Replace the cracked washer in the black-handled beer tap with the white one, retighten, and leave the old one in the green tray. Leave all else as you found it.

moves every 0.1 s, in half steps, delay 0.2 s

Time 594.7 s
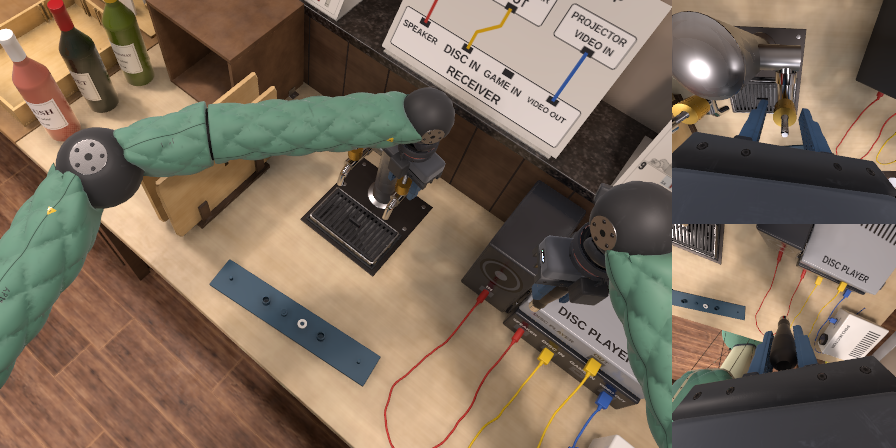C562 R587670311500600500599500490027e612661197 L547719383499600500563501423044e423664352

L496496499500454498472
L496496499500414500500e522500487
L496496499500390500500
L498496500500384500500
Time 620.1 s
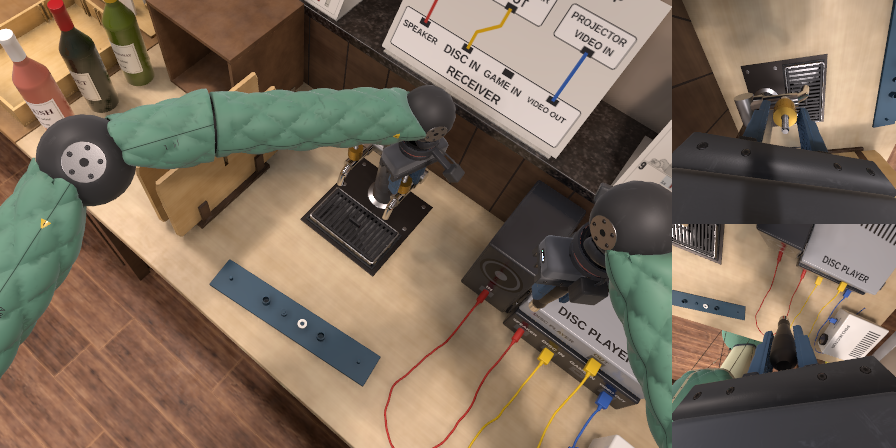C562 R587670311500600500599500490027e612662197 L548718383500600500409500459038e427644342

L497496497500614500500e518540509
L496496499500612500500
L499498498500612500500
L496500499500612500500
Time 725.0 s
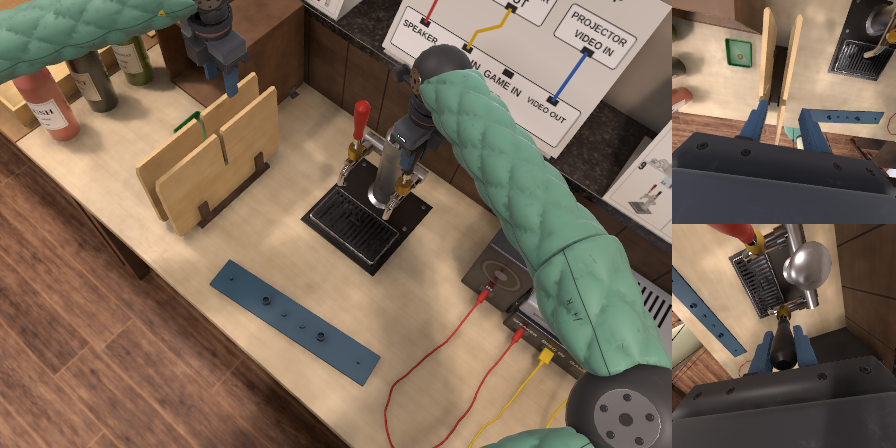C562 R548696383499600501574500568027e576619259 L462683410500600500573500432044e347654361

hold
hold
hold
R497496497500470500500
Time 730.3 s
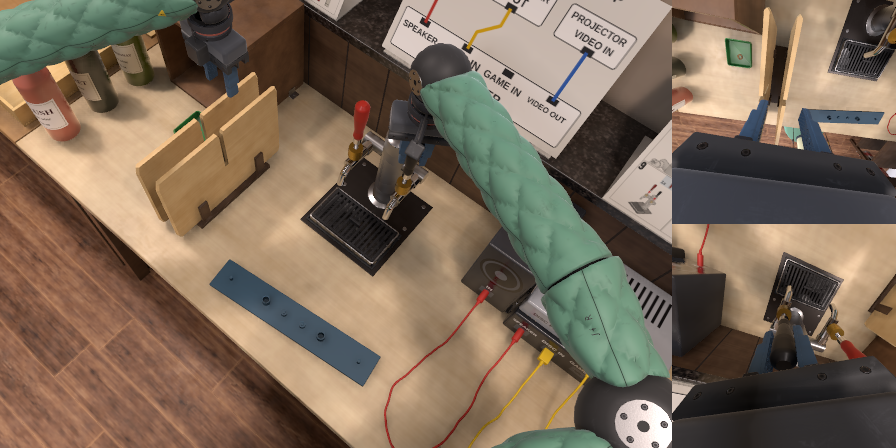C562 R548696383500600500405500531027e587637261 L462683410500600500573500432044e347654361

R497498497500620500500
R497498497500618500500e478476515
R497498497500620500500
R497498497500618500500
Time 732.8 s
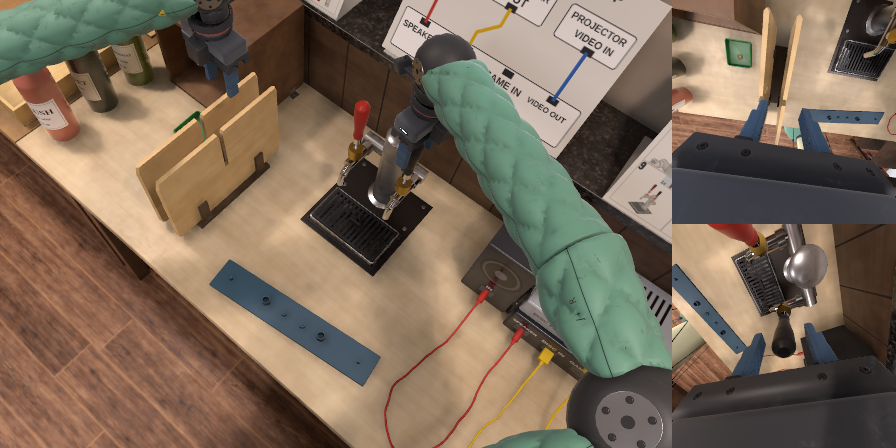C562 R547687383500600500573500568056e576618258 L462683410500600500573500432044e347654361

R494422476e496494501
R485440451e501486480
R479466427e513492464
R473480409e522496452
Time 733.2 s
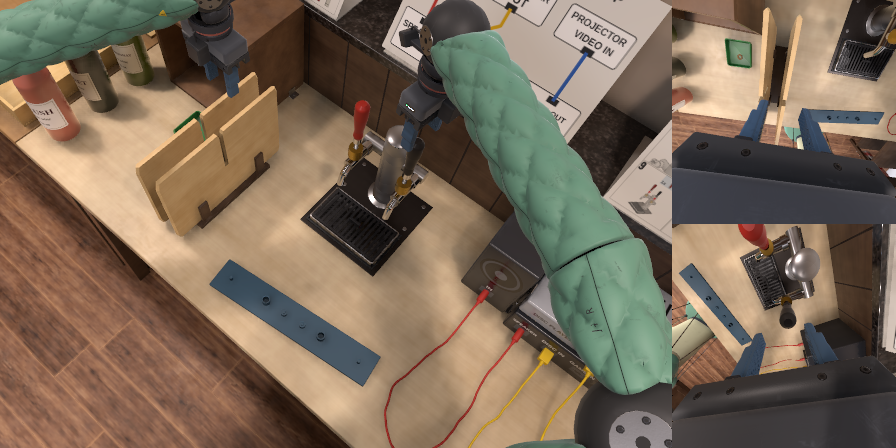C562 R546673378500600500573500568056e577616253 L462683411500600500573500432044e347654362

R472486403e524500446
R472490403e523502448
R471492408e520506451
R476492430e514504468
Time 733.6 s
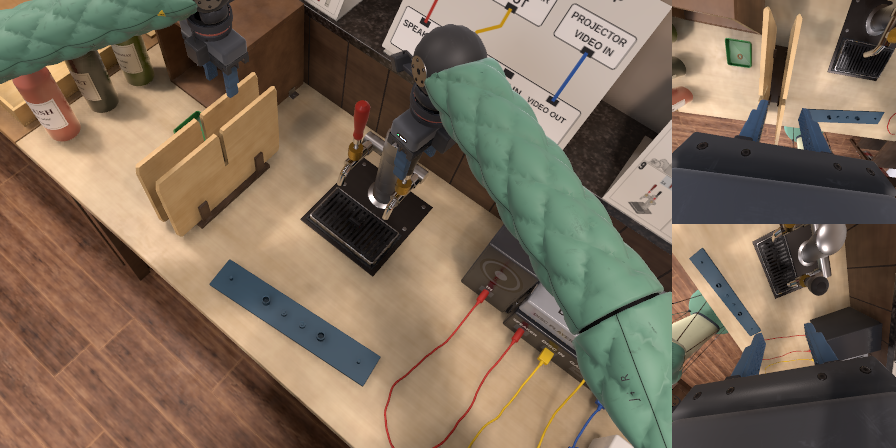C562 R542670362500600501573500568056e581615242 L462683410500600500573500432044e347654362

R483494451e508506483
R492494475e503504503
R494498492
hold
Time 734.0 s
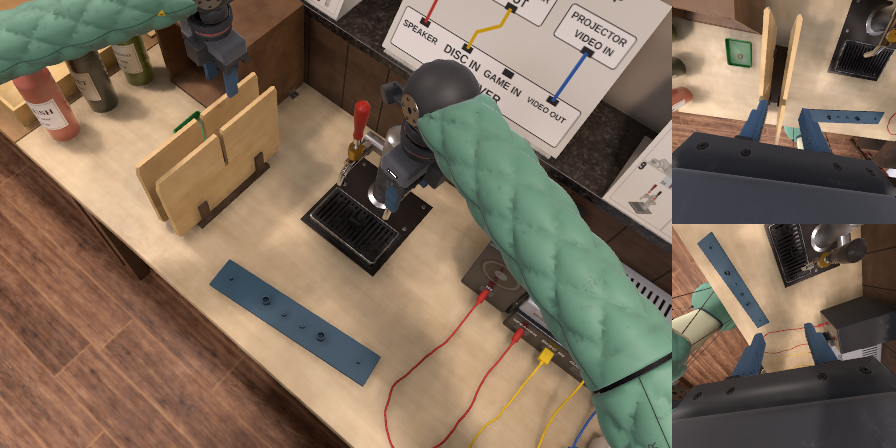C562 R538669348500600500573500568056e586615230 L462683410500600500573500432044e347654362

hold
hold
hold
hold
hold
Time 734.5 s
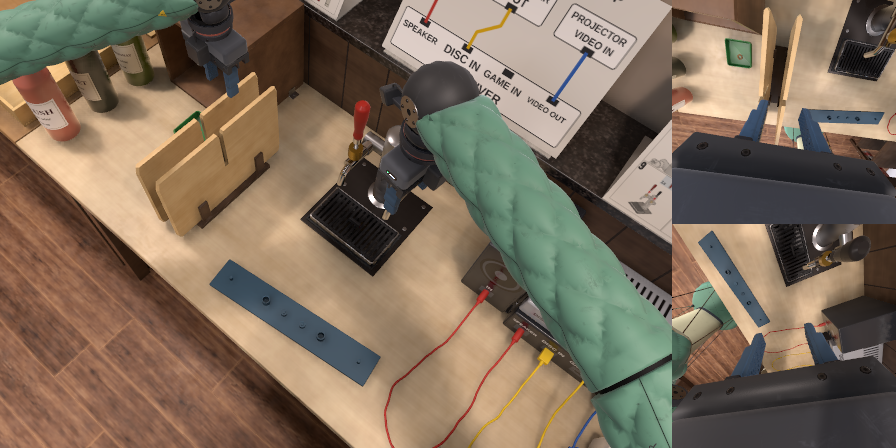C562 R538669349500600500573500568056e586615230 L462683410500600500573500432044e347654362

hold
hold
hold
hold
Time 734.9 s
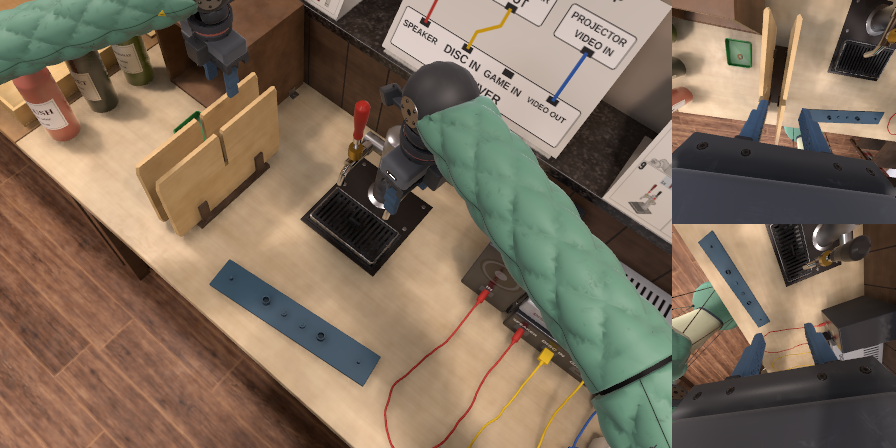C562 R538669349500600500573500568056e586615230 L462683410500600500573500432044e347654362

hold
hold
hold
hold
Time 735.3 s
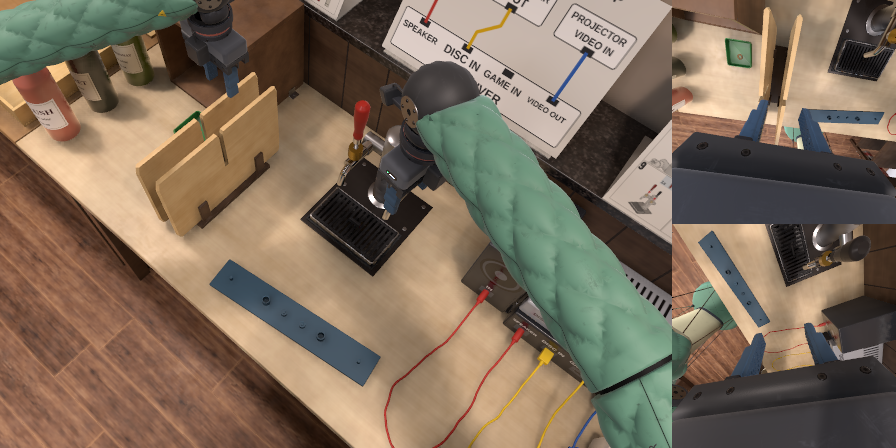C562 R538669349500600500573500568056e586615230 L462683410500600500573500432044e347654362

done
